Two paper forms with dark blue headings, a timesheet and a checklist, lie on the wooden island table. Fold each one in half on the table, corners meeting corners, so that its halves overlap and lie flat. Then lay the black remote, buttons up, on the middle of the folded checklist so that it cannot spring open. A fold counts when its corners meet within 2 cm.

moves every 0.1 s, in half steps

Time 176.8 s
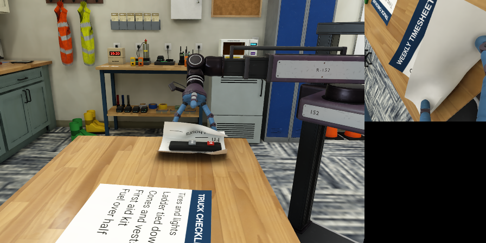C518 R510572461495569428504572569142t500399635i571541646m429541647e537530504

R498514470
R498508470504500500500
R499504477
R500500487
hold
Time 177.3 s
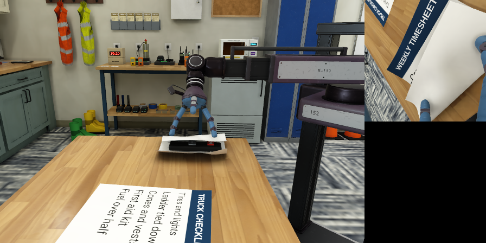C518 R509574456495571430504570571142t500399635i571541646m429541647e537530498

hold
hold
R499494506496500500500
R500486513491498500500
R500476525485498499500
R501472532482498500500
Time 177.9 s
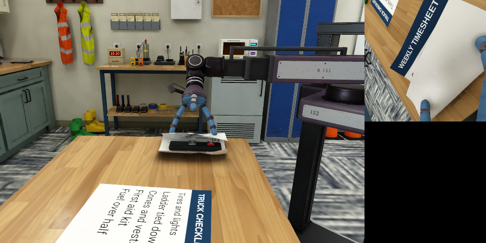C518 R509572458496568427504573568142t500399635i571541646m429541647e537530501

R501476541485500499500
R501486546
R502500548500500500500
R502510548507500499500
R503522542516500499500
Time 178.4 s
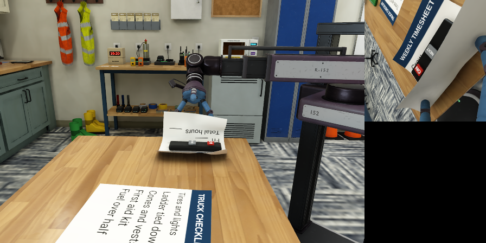C518 R510569468496564423504577564142t500399635i571541646m429541647e537530511

R501530537521500500500
R501530528521500500500
R500524521516500499500
R501516512
R499508506504500500500
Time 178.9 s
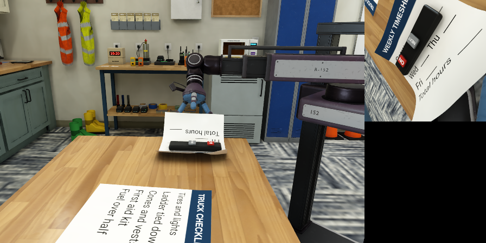C518 R510575474496573432504568573142t500399635i571541646m429541647e537530511

hold
hold
hold
R501500503
R502500522503500499500
R504502543
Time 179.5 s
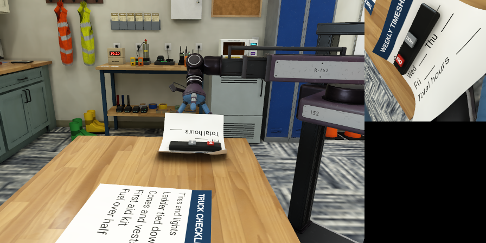C518 R510575475496574433504568574142t500399635i571541646m429541647e537530512

R505504559504500500500
R502506560
R503504542
R500502521
R500502504502500501500
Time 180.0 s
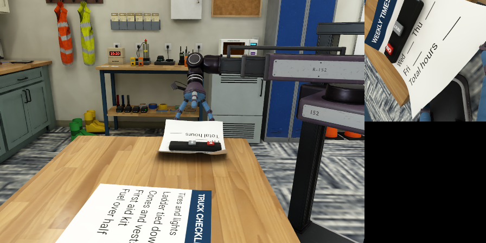C518 R511576486496575434504566575142t500399635i571541646m429541647e538530520

hold
hold
hold
R500496500
R500482500e498482499
R500464500e499464502
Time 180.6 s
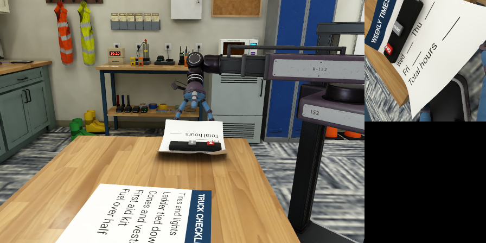C518 R511576486496575434504566575142t500399635i571541646m429541647e538529520

R500446500e498452504
R500436500e499446506
R500434500e499446506
R500438500e499446502
R500450500e497446496
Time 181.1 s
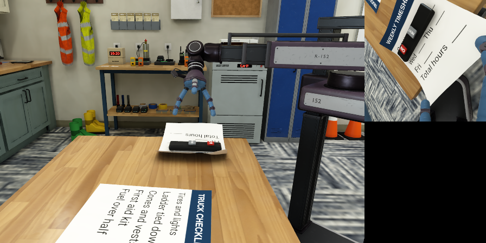C518 R511563486496574433504567574142t500399635i571541646m429541647e538517520

R500468500e498464495
hold
hold
hold
hold
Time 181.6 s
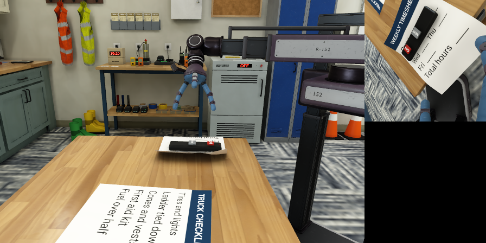C518 R511559486496575434504566575142t500399635i571541646m429541647e538513520

R501508489507500499500t500524511i496497500m504498500
R500518478514500499500t500529511i491495500m509495500
R503530461523500499500t500527508i490494500m510494500
R504538450532500499500i490494500m509494500
R503540443537500499500t500506501i490494500m509494500
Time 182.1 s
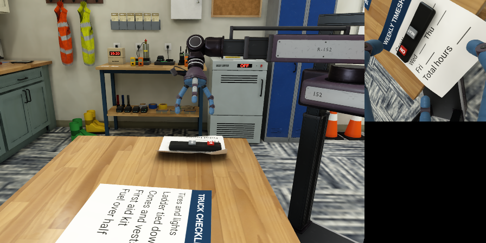C518 R511564480497583444505556583124t500429646i560535647m440535647e538513510

R502538440539500498500t500504501i490494500m509495500
R502534440539500498500t500503500i490494500m509495500
R504530441539500498500t500505500i490494500m509495500
R504526441538500500500t500507500i496498500m508495500
R504520441537500499500t500510500i496498500m504498500
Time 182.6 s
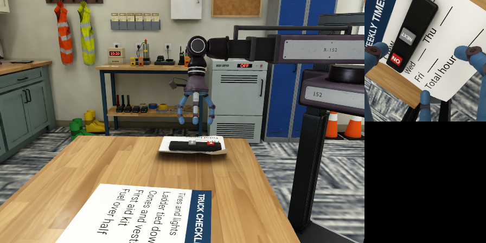C518 R512572468499596472505528596098t500437647i547527647m453527647e538513487

R502516440537500499500t500510500i497499500m503498500
R501512442537500499500t500510500
R502508449532500499500t500503500i491495499m510494499
R503504461525500500500t500498500i499499500m501500500
R502500479514500499500t500502500
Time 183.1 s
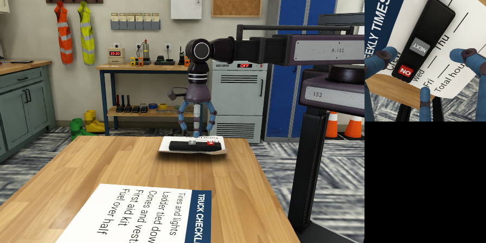C518 R512575457500600497506503600082t500447647i540523646m460523647e537513464

hold
Ri502501500m498501500
hold
hold
R492500498
R484500496
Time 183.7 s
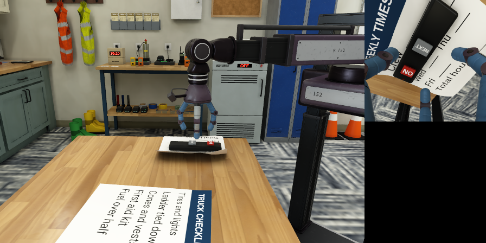C518 R512574456500600500506500600085t500450647i543525647m456525647e536513462

hold
R492500498
hold
hold
R500506500
R500518500e502518501
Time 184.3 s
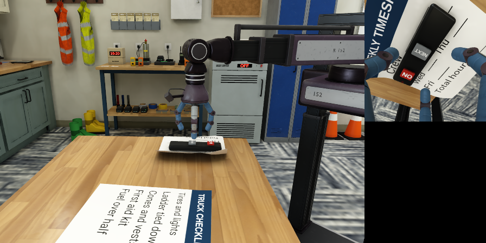C518 R510574455500600500506500600085t500450647i543525647m456525647e534513462

R500536500e502534501
R500552500e500548500
R500556500e500554500
R500550500e500550500
R500536500e500536500
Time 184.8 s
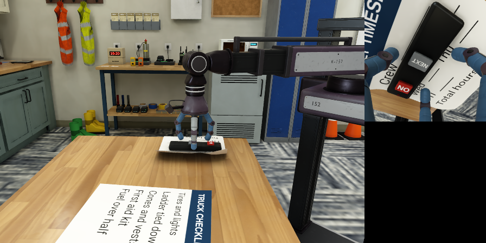C518 R510584456500600500506500600085t500450647i543525647m456525647e534523462

hold
hold
R500498500
hold
hold
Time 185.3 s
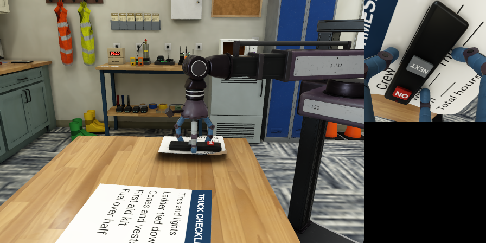C518 R510586456500600500506500600085t500450647i543525647m456525647e534525462

hold
Rt500502500i498499500m502499500
Rt500505500i496498500m504498500
hold
Rt500505500i496498500m504497500
Rt500505500i496497500m504497500
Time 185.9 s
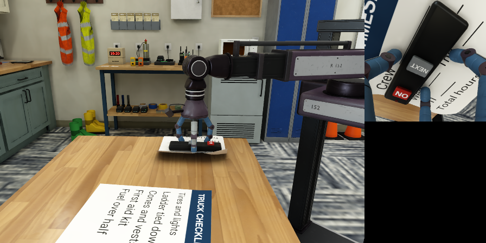C518 R510586456500600500506500600076t500454647i540523647m460523647e534525462

Rt500505500i496497500m504497500
Rt500506500i496497500m505498500
Rt500506500i495498500m505498500
Rt500501500i495498500m505497500
Rt500502499i499499499m501499499
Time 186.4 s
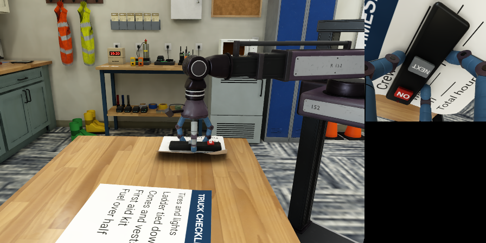C518 R510586456500600500506500600065t500460647i535521647m465521647e534525462

Rt500509498i493494498m508494498
Rt500517495i485490495m516490494
Rt500521494i479486493m522486492
Rt500521494i482487494m518486493
Rt500523493i486485494m512486495
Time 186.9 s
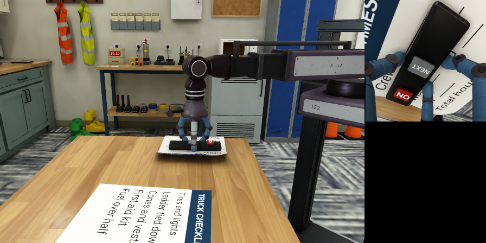C518 R510586456500600500506500600051t500461647i524519645m476520644e534525462

Rt500521494i492486496m508485496
Ri493485496m507484496
Ri493484496m507483496
hold
Ri494484495m506483495
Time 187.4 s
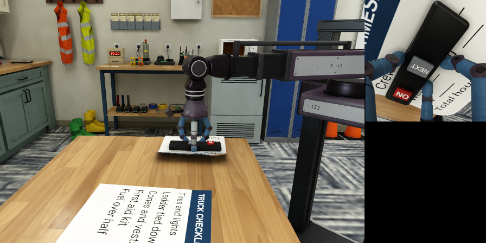C518 R510586456500600500506500600051t500460647i524518645m476518645e534525462

hold
Rt500523493i495484495m505483495
Ri496484496m505483496
hold
Ri497484496m504483496
R500490500e500490500
R500474500i498483496m503483496e500474500
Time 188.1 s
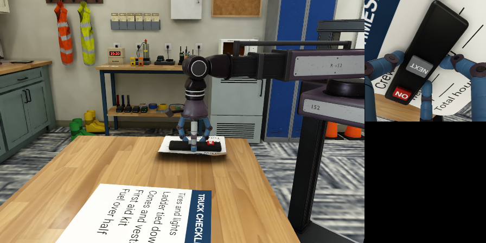C518 R510586456500600500506500600051t500459647i525517645m476517645e534525462

R500460500e500460500
R500456500e500456500
R500468500e500468500
hold
hold
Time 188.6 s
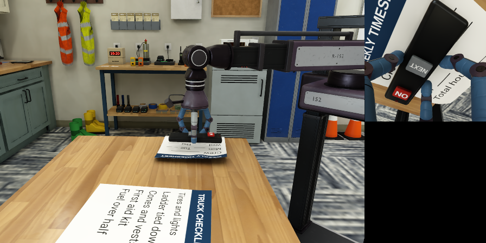C518 R510579456500600500506500600051t500459647i525516645m476517645e534517462

hold
hold
R528500485
R555498468
R579498458
R582498455499500502500
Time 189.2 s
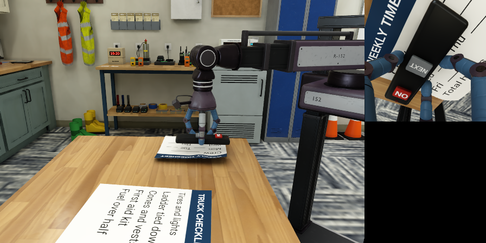C518 R518579451500600500506500600051t500459647i525516645m476517645e542517458

R581500457
R576500459
R553500472
Ri498484497m502483496
R506502497
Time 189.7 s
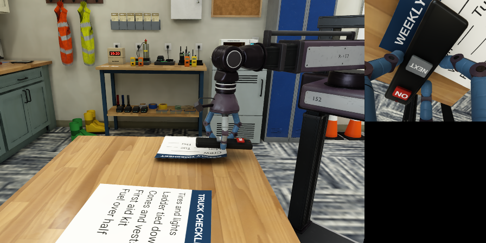C518 R532579443499600500506500600051t500459647i525516645m476516645e555517453

hold
hold
hold
R500510500e500510500
R500524500e500526500
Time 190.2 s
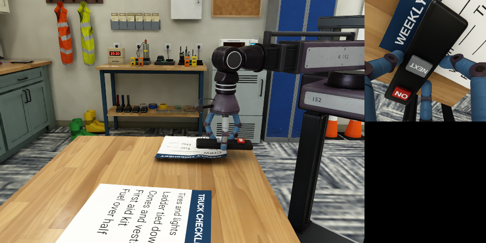C518 R532580443500600500506500600051t500458647i525516645m475516645e555518453

R500540500e500540500
R500542500e500542500
R500532500e500532500
hold
hold
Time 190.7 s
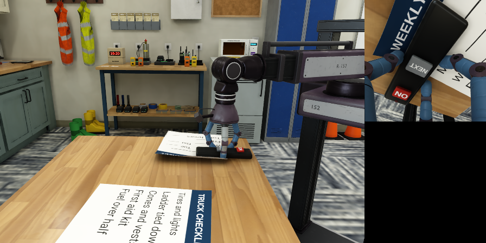C518 R532586443500600500506500600051t500458647i525516645m475516645e555525453

Rt500525493i485490493m515489493
hold
hold
hold
Ri489490495m512489494
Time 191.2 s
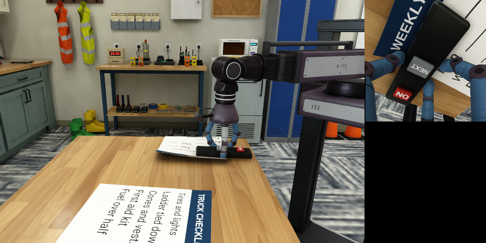C518 R532586443500600500506500600047t500460647i520519644m479519644e555525453

Rt500516496i496494498m505493497
Rt500502499i511499502m491501502
Rt500492500i521504503m481506503
Rt500491500i522504503m479507503
Rt500491500i519506501m481506501
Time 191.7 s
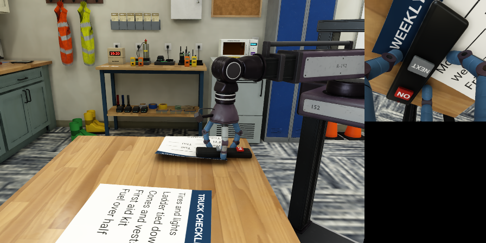C518 R532586443500600500506500600075t500454647i539523647m463525647e555525453

Rt500495500i507503500m491501500
Ri501501500m498498500
Ri498499500m501498500
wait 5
R500496500t500500499
R500482500e500482500
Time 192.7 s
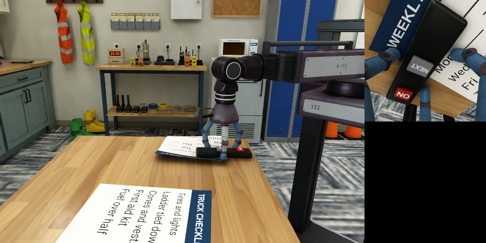C518 R532586443500600500506501600081t500451647i542524647m458524647e555525453

R500464500t500501500e500466500
R500452500e500454500
R500454500e500454500
R500470500e500470500
hold
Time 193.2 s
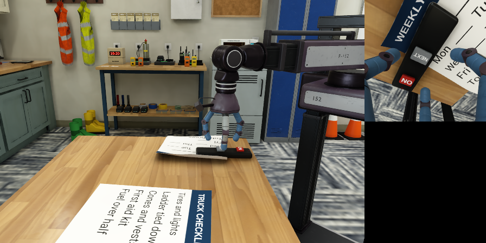C518 R532578443500600500506501600081t500452646i542524647m458524647e555516453

hold
hold
R494500515493500501500t500496500i503502500m497501500
R487498534484500501500t500491500i508504500m493504500
R478496559473500499500t500486500i512507500m488507500
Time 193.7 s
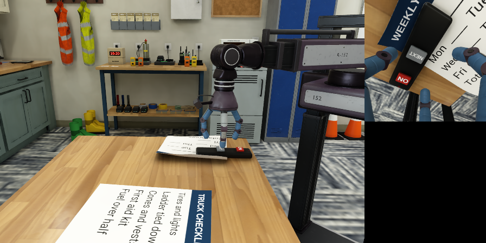C518 R531578447499600494506506600091t500446647i546527647m454526647e555516457

R471490575466500500500t500483500i515509500m485509500
R467486584461500502500t500481500i516509500m484509500
R467480589460500504500t500484500i516509499m484509499
R465476588458500503500t500487500i513507499m487508499
R465470588459500501500m492505499
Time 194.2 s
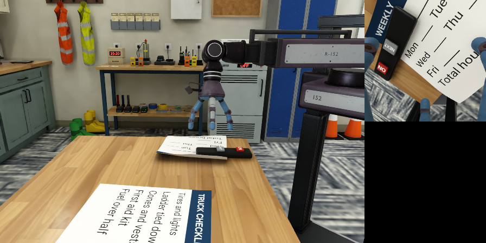C518 R524573465498593464505536593142t500421647i569540646m430540647e551516485

R465466588459500501500t500496500
R467460589461500502500
R467456589461500502500
R465450588459500501500
R465448588459500501500
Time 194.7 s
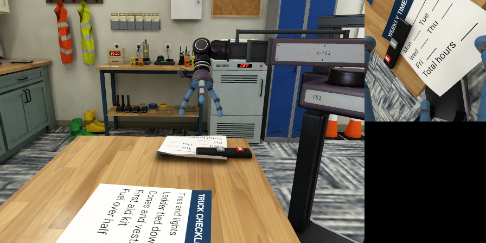C518 R516563484497577437504563577142t500418647i571541646m429541646e544516514

R467446584459500501500
R473450572465500502500
R478460554472500501500
R488476532
hold
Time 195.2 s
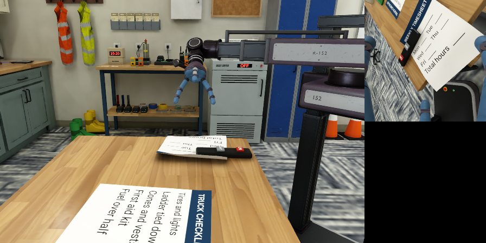C518 R511554496496562421503579562142t500418647i571541646m429541646e538516535

hold
hold
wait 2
Rt500485492
Rt500481489
hold
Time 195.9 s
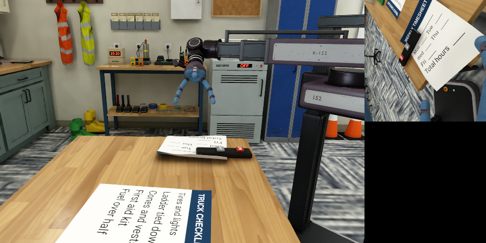C518 R511554496496562421504579562142t500403639i571541646m429541646e537516535

R500498500
hold
hold
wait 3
R500502500
R500510500e500512500
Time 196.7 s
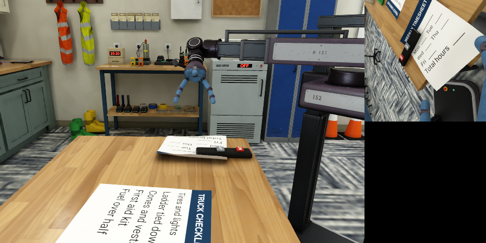C518 R511554496496562422504578562142t500399636i571541646m429541646e537516535

R500524500e500524500
R500538500e500540500
R500550500e501546498
R500560500e500552496
R500566500e500554496
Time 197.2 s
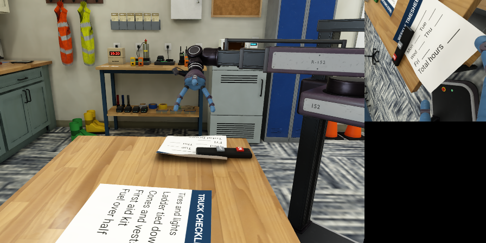C518 R511564496496562422504578562142t500399636i571541646m429541646e537524535

R500564500e500554496
R500564500e501554498
R500562500e501554498
R500560500e500554500
R500560500e500554500
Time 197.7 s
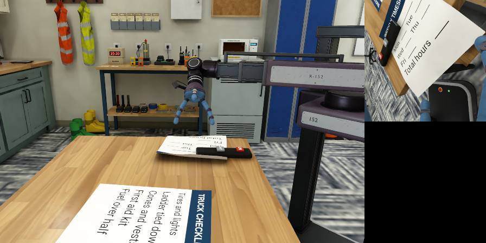C518 R511577496496563423504577563142t500399636i571541646m429541646e537536535

R500560500e500554500
R500562500e501554498
R500560500e500554500
R500562500e500554500
R500558500e500554500
